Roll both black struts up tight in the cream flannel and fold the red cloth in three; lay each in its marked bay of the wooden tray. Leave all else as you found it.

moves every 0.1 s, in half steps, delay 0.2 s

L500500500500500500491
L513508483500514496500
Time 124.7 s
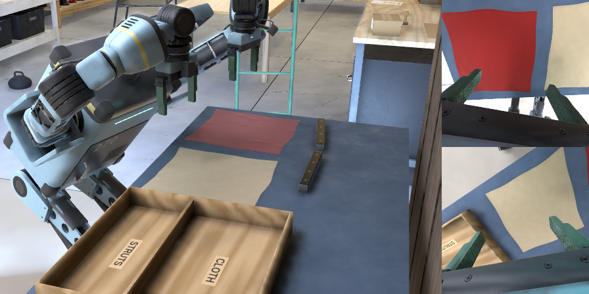C524 R473624591500600500555500584110e416600551 L517624661500600501445500417110e523604730

L533520458503536492491
L551532435505550490500
L560540420505554488490
L566544413503556488500e507514428
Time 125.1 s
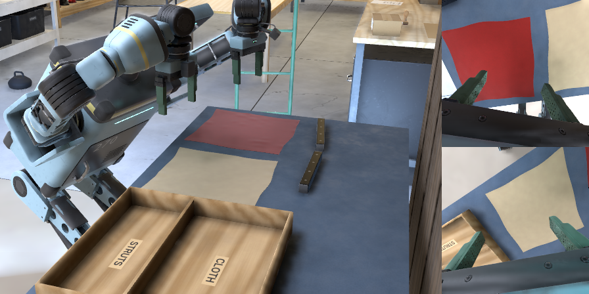C524 R473624592500600500555500584110e416600551 L522626655503600502431503428092e524605726

L569544411503556488491
L569542411503554486500
L569544409503554486491
L569544409503554488500
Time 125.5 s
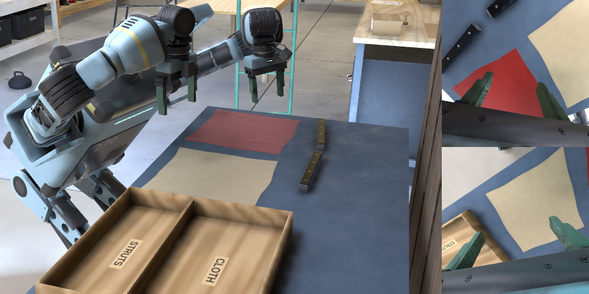C524 R473624592499600500555500584110e416600551 L536636637512599501408511462073e526609710

L569544409503556488491e488520423
L564546414501556486500e487520433
L557548426501556486491e488522445
L542552447503544488500
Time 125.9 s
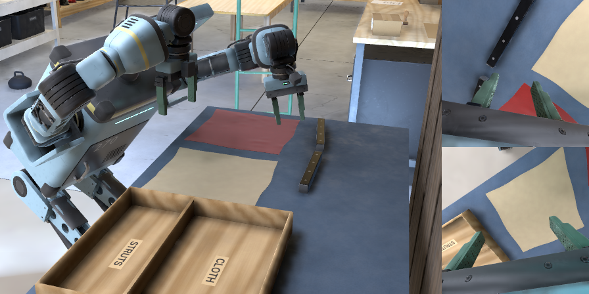C524 R473624591499600500555500584110e416600551 L550645617519598497402519502055e525614693

L524552470501530492500
L511538487498516496500
L504516496
L500502498500500498500
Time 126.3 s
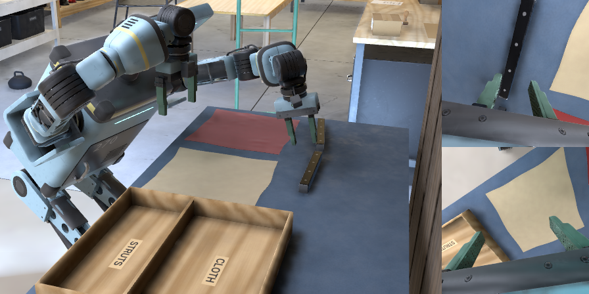C524 R473624591499600500555500584110e416600551 L557657608524597492408525530046e523620684

hold
L500500500500500500496
L507514490
L514536475
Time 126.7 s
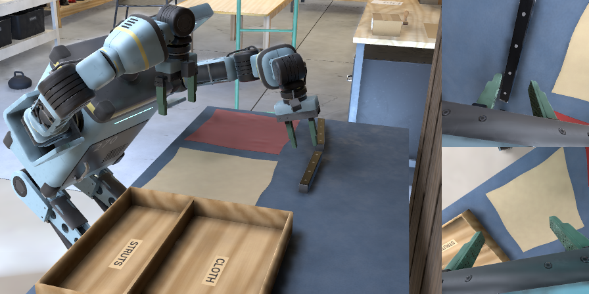C524 R473624591500600500555500584110e416600551 L557657607525597492409526531046e524621685

L516554467500502500500
L516558473
L513548483
L509534491500500500478
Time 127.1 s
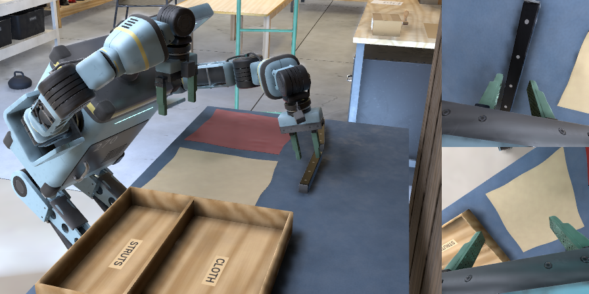C524 R473624591499600500555500584110e416600551 L560666602524597492409526532042e523625680

L504518496
L500508498
L500502500
L500502500500500500490
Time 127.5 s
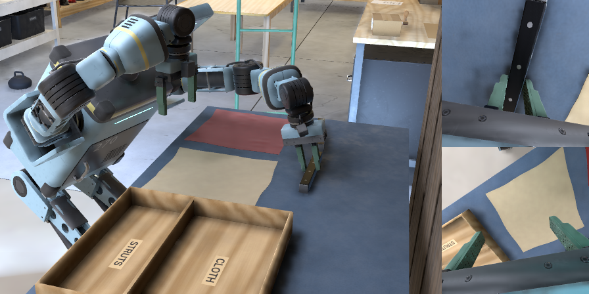C524 R473624591500600500555500584110e416600551 L562672600524597492409526532026e522629677

L500502500500500500490
L500504500500500500490
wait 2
L494476502
L485446507e495464510
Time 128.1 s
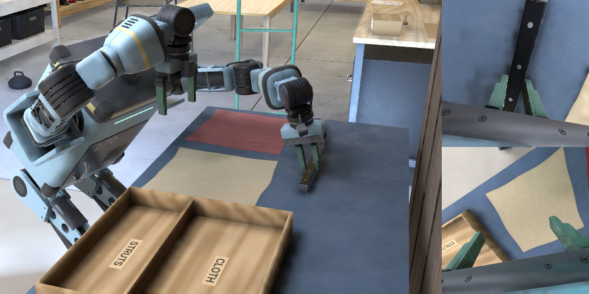C524 R473624592500600500555500584110e416600551 L562672601524597491409526532026e522629677

L481418517
L480410533
L489440567500498504500
L503476600502496506500
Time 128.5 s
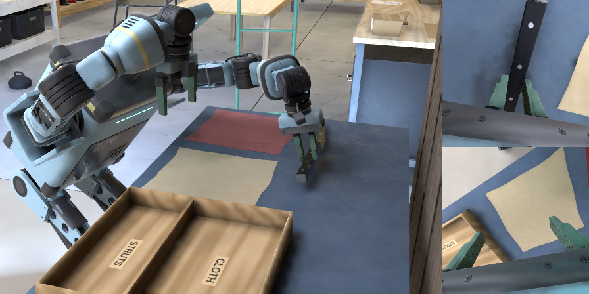C524 R473624591500600500555500584110e416599551 L559662602524597492409526532024e522623679

L513498621503494510500e538504611
L513504623503494512500e528502612
L511506623503492512500
L511506623503492512500
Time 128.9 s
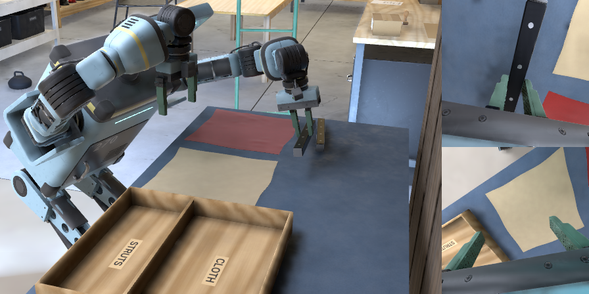C524 R473624592499600500555500584110e416600551 L559654621521597493407522530024e528620697

L513508623505492514500
L513508621505492514500
L510508611503492514500
L507506597503492512500e491506572
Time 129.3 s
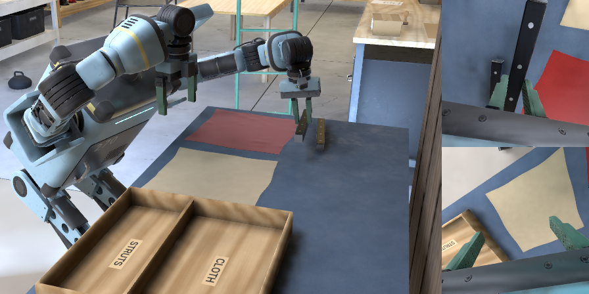C524 R473624592500600500555500584110e416600551 L562655647513599496404513524024e531623720

L506504579505492512500
L504502560503492512500
L504500532
L501500512
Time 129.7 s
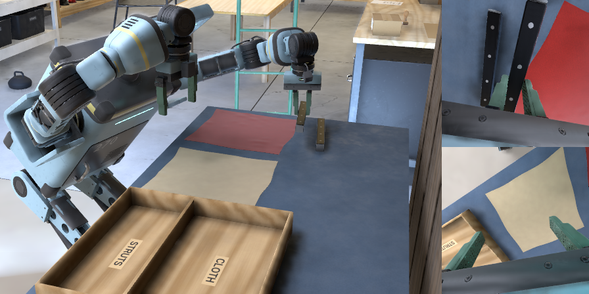C524 R473624592499600500555500584110e416600551 L563656669503600499402503519024e530625736

L500500500502500500500
hold
hold
L525502490
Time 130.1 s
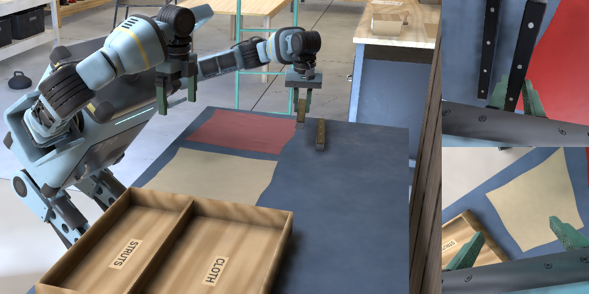C524 R473624591500600500555500584110e416600551 L564656673500600500401500517024e529626738

L550506480
L562512474500502500500
L562518474
L543530481
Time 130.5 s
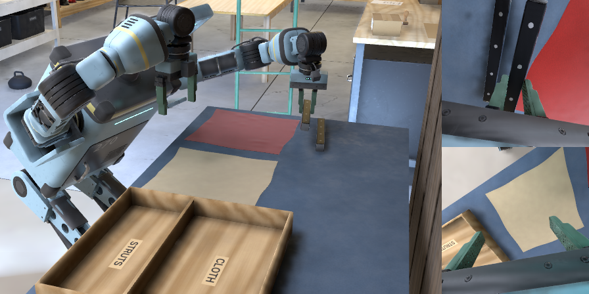C524 R473624592500600500555500584110e416600551 L569657671500600500401500517024e530626734

L525540490
L510532497
L502518500500500500507
L500508500
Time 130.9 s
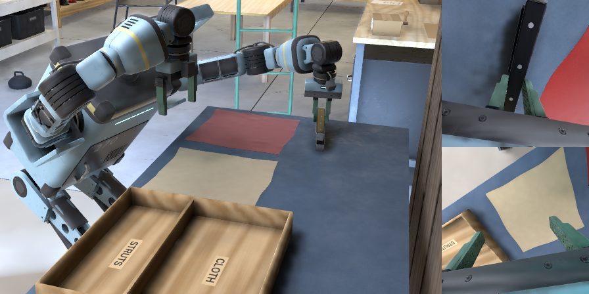C524 R473624591499600500555500584110e416600551 L579663667500600500402500518024e532628726

L500506500500500500519
hold
hold
hold
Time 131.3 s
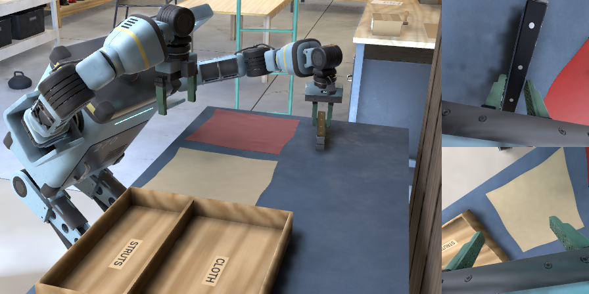C524 R473624591500600500555500584110e416600551 L579666667500600500402500518039e532629726

L500502500
L500514500e500500504
L500524500e500502506
L500528500
L500528500
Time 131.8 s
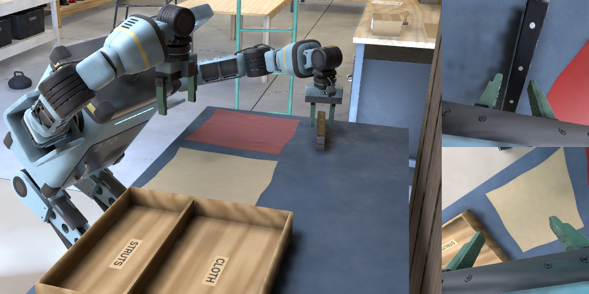C524 R473624591499600500555500584110e416600551 L579667667500600500402500518043e532629726

L500522500
L500512500500500500476
hold
hold
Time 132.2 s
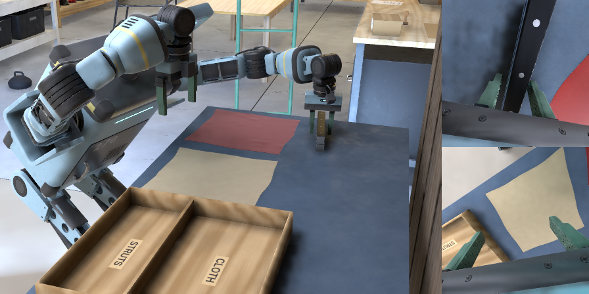C524 R473624591499600500555500584110e416600551 L579673667500600500402500518043e532631727

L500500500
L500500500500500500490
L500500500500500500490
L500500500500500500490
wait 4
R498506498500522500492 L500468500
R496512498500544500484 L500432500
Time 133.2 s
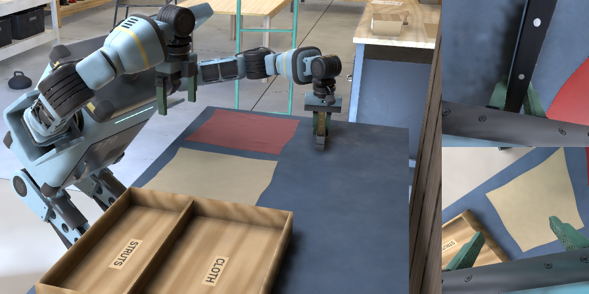C524 R473624591499600500555500584110e416599551 L579673667500600500402500518024e532632728

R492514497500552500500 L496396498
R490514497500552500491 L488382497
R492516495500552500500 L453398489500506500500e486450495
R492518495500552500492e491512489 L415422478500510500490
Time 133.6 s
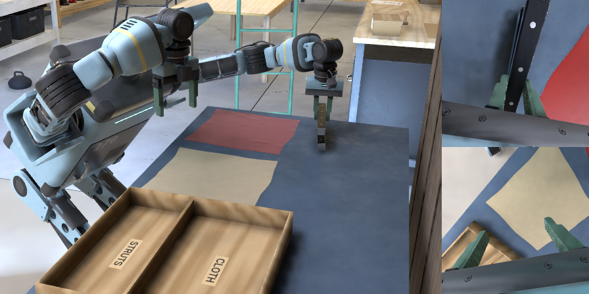C524 R472626591499600500578501563087e414599550 L578657667500600500402500518025e532627725

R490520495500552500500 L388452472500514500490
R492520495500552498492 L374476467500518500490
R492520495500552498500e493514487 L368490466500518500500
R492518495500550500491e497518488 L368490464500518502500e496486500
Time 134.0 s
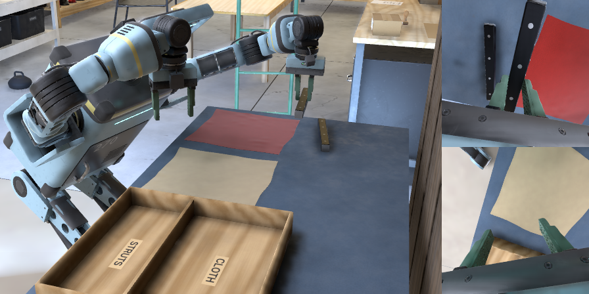C524 R470631590499600500596501528070e412601548 L559642662501600500403501526024e530619726

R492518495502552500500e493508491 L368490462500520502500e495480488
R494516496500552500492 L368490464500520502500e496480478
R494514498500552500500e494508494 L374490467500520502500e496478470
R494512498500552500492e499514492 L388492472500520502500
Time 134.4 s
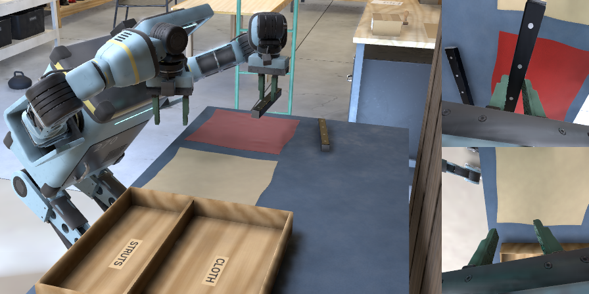C524 R469635589500600500599500490053e410603546 L531640654501600500408501539024e529616726

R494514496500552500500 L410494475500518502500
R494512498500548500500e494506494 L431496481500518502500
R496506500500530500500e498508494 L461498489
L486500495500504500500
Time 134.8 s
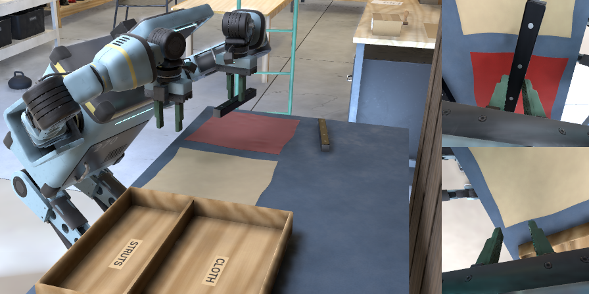C524 R468637588500600500588500453044e408604544 L509638649500600500415500552024e527612719

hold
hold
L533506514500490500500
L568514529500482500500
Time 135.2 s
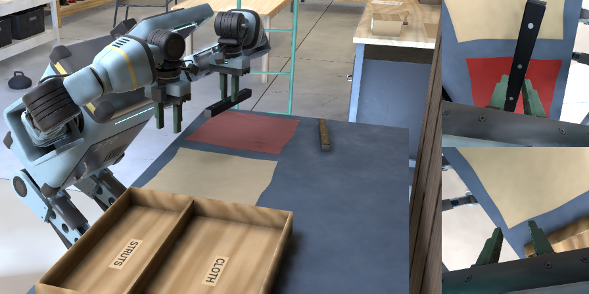C524 R467638588500600500584500445044e408605544 L506638648500600500416500555024e527610717

L595520541500480502500
L607520544500480500500e506528553
L615522548500480500500e502524550
L617524551500480498500e501524546
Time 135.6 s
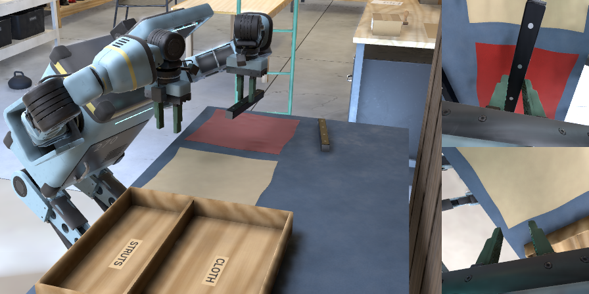C524 R467638588500600500584500445044e408605544 L522641654499600500410500544024e528615724

L619524549500478498500
L617522549500478500500
L609526546500480500500
L597530539500480498500
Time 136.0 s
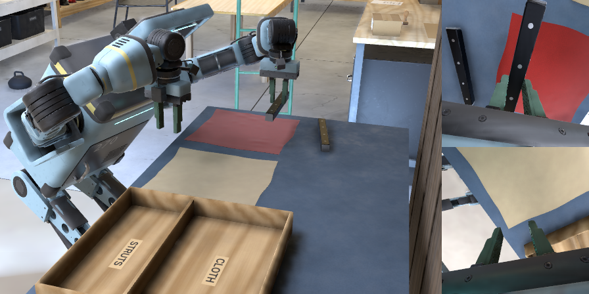C524 R467638588500600500584500445044e408605544 L547646665500600500404500530024e529620733

L568538525500480498500
L537542515500480498500e501510508
L516530505
hold
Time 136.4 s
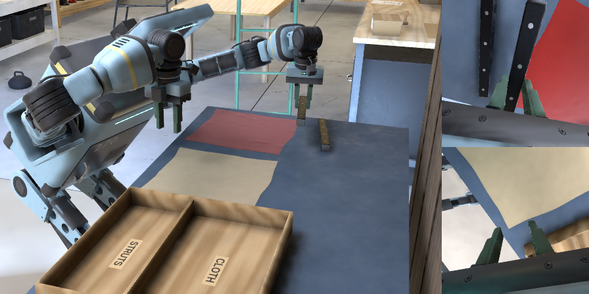C524 R467638588500600500584500445044e408605544 L565654672499600500401499515024e530625736

L500500498500500500500
hold
L502498498
L523500490
L545502481
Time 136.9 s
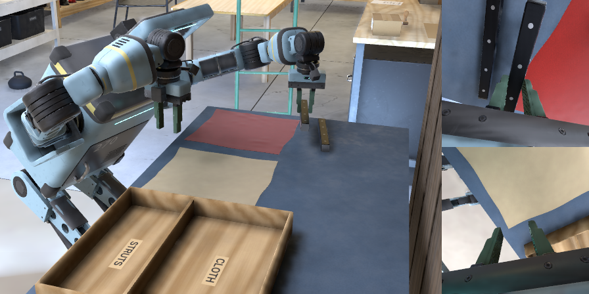C524 R467638588500600500584500445044e408605544 L566656672500600500401500511024e530626737

L562506474
L564512475
L545526481
L523538492
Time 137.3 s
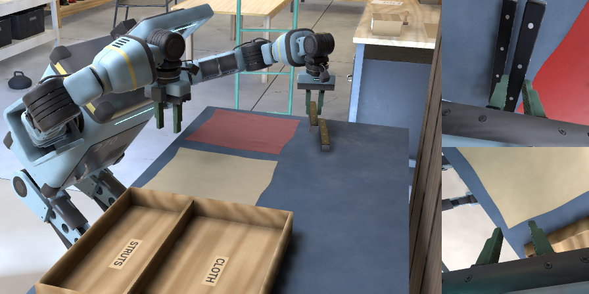C524 R467638588500600500584500445044e408605544 L574657669499600500401499511024e531625729

R500500500 L510532499
L502518500500500500508
L500506500
L500502500500500500520
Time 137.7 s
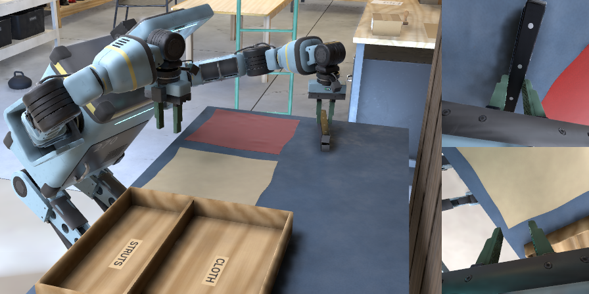C524 R467638588500600500584500446044e408605544 L581663666500600500401500511024e532628724

hold
hold
hold
L500502500
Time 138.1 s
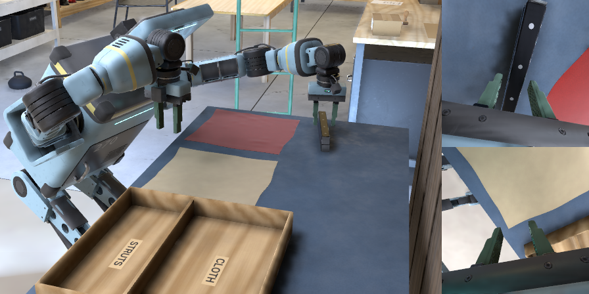C524 R467638588500600500584500445044e408605544 L581665666500600500401500512044e532629724

L500518500
L500534500e501508508
L500538500
L500532500
L500524500
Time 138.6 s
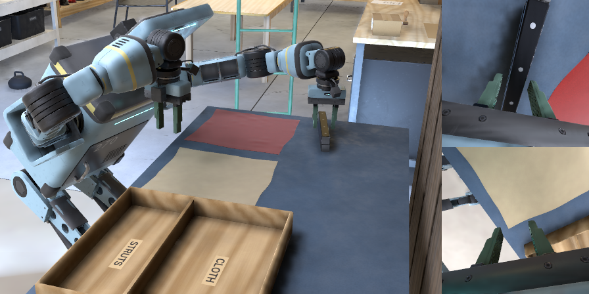C524 R467638588500600500584500445044e408605544 L581668666500600500401500511044e532630725

L500514498500500500476
hold
hold
hold
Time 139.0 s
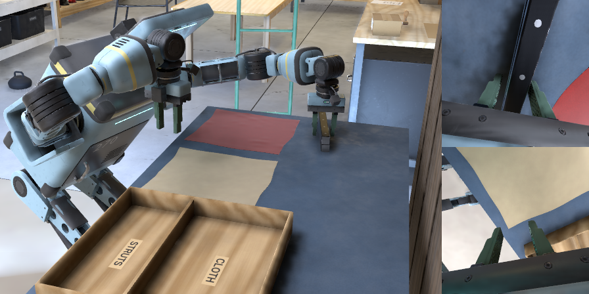C524 R467638588500600500584500445044e408605544 L581674666500600500401500511043e533632725

hold
hold
L500500500500500498490
L500500500500500500490
L500500500500500500490
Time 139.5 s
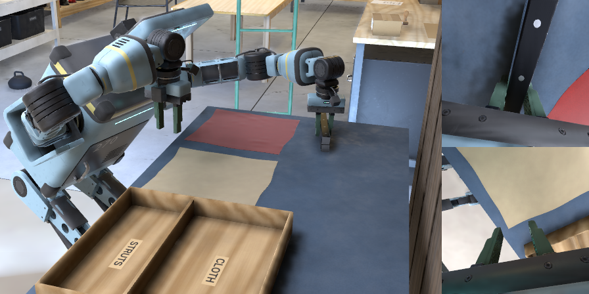C524 R467638588500600500584500445044e408605544 L581674666500600500401500511025e533632725

hold
hold
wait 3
L500470500
L500440500
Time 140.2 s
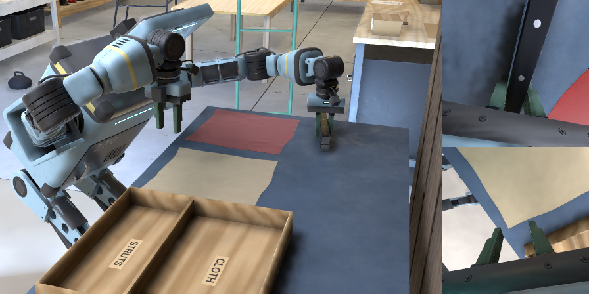C524 R467638588500600500584500445044e408605544 L581674666500600500401500511024e533632726

L498410500
L492396499
L471396492500502500500e487450487
L441410486500506500500e488454501
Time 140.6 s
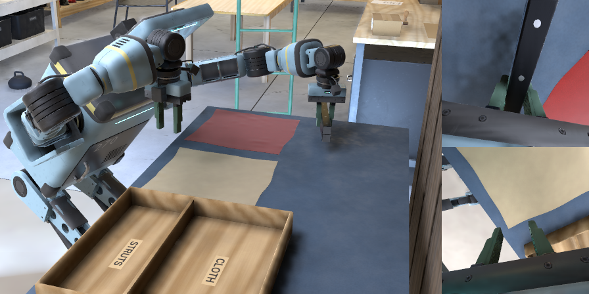C524 R467638588500600500584500445044e408605544 L581663666500600500401500511024e532628723

L411440478500512500500e491474519
L392470474500516500500e496492526
L384486472500520502500e496496524
L380490471500520502500e497494512
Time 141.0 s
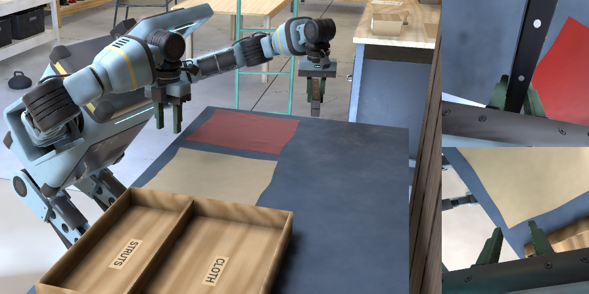C524 R467638588500600500584500445044e408605544 L569644663501600500401501516024e530619723

L380490469500520502500e498494502
L380488469500520502500e497486490
L380490469500520502500e495482486
L382490471500520502500
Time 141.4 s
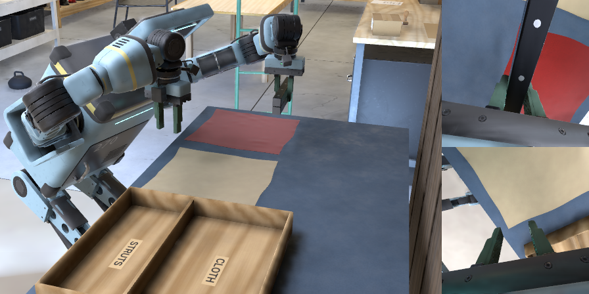C524 R467638588500600500584500445044e408605544 L544641657501600500405501530024e529618727

L392490472500520500500
L406492475500520500500
L421494480500520502500
L441494484500518502500
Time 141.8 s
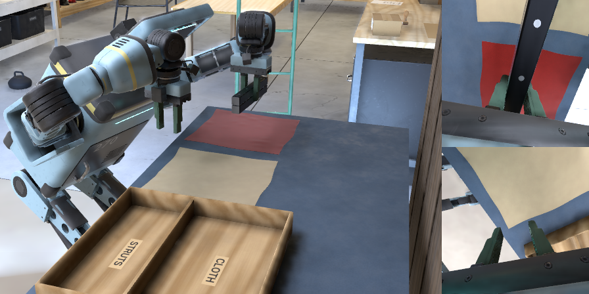C524 R467638588500600500584500445044e408605544 L519639651501600500410501544024e528614722

L467498492500510502500
L488500497
hold
hold
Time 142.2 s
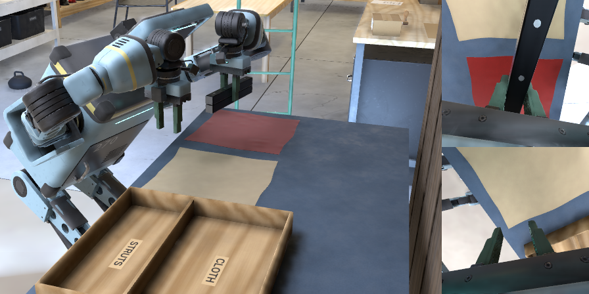C524 R467638588500600500584500445044e408605544 L506638648501600500416501554024e527612717

hold
R500502500
Re496494500 L500500498e498490502
Re496490498 Le498486504
R500500500e496488498 L500500500e500486506
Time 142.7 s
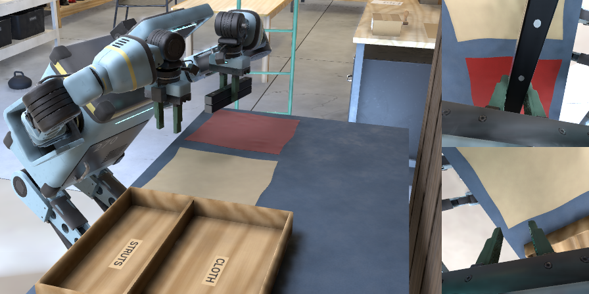C524 R467638588500600500584500446044e408605544 L506638648500600500416500554024e527612717

Re494486498 Le500486506
Re494482498 Le500484506
R500502500e494480498 Le500480506
Re494478498 Le498478506
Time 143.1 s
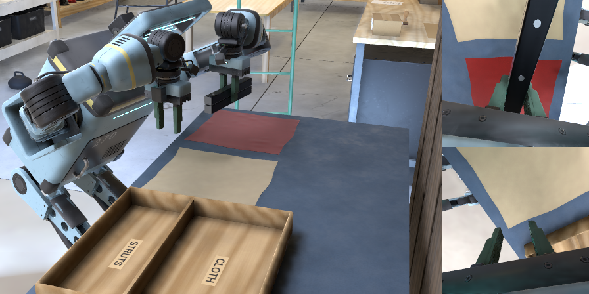C524 R467638588500600500584500446044e408602543 L506638648500600500416500554024e527609718

Re494478498 Le498478506
Re494476498 L502500500e498478506
Re494476498 Le498478506
Re496478498 Le498478506
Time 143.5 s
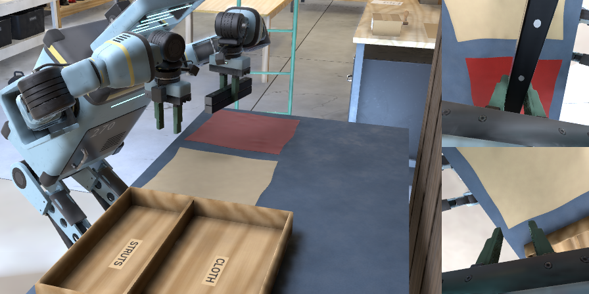C524 R467638588500600500584500446044e406598543 L506638648500600500416500554024e527604719

R500500498e496478498 Le498478504
Re496478498 L500498500e498478504
Re498478498 Le498478504
Re498476500 Le498476504
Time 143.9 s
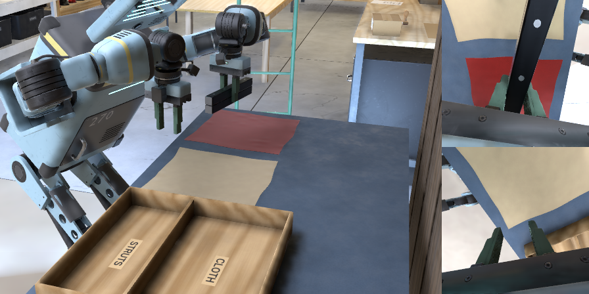C524 R467638588500600500584500446044e406593543 L506638648500600500416500554024e527600721

Re498476500 Le498476502
R500500500e498478500 L500498500e498478502
Re498482500 Le498482502
R500498500e500486500 Le500486500
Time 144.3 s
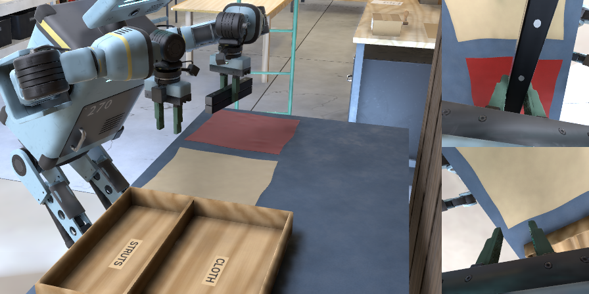C524 R467638588500600500584500446044e405588543 L506638648500600500416500554024e526595722

Re500488500
L500496500
hold
hold
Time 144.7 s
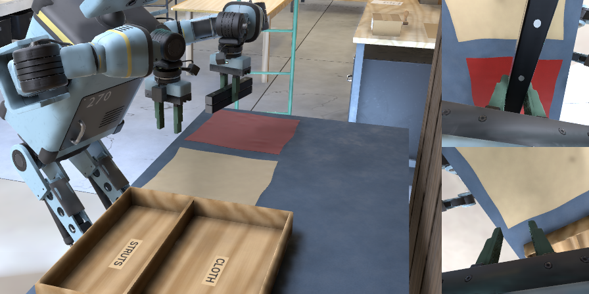C524 R467638588500600500584500446044e405584543 L506638648500600499416500554024e526592722

hold
hold
hold
B501498502
B503494506
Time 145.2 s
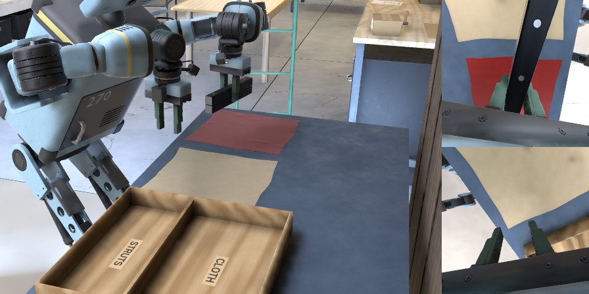C524 R467638588500600500584500446044e405584543 L506638648500600500416500554024e526592722

B506488511
B510482517
B513476522
B515472526
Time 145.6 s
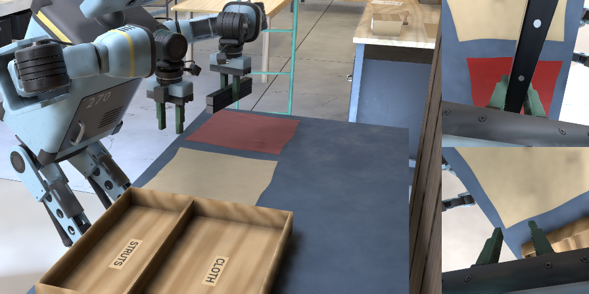C524 R469638586500600500585500448044e407584540 L506638647500600499415500552024e525592722

B517469529
B518467532
B519465533
B519465533
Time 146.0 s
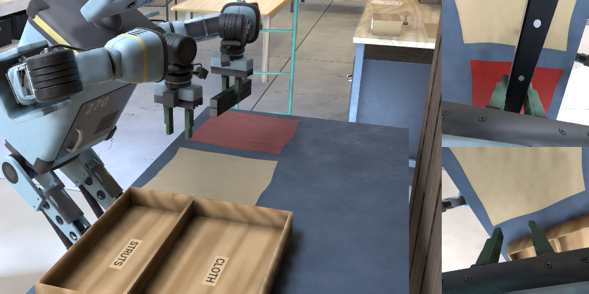C524 R475638578500600500589500455044e417584528 L508638642500600499411500545024e520592719

B518467532
B517469530
B515472527
B513477522
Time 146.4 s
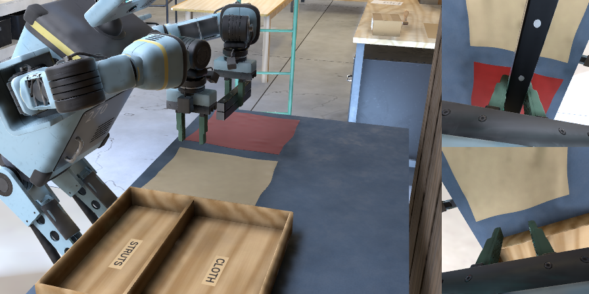C524 R484638570500600500593500464044e430584514 L510638636500600500407500536024e515592714

B510482517
B507487512
B503493507
hold
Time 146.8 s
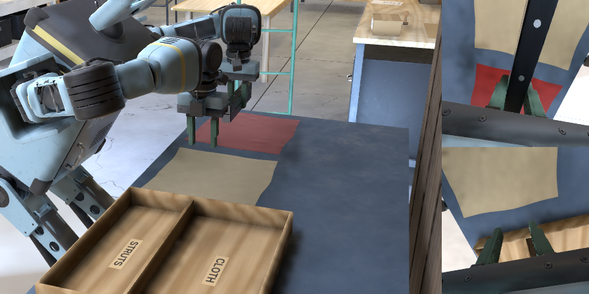C524 R490638565500600500595500470044e441584505 L512638632500600500405500530024e511592710

hold
hold
hold
hold
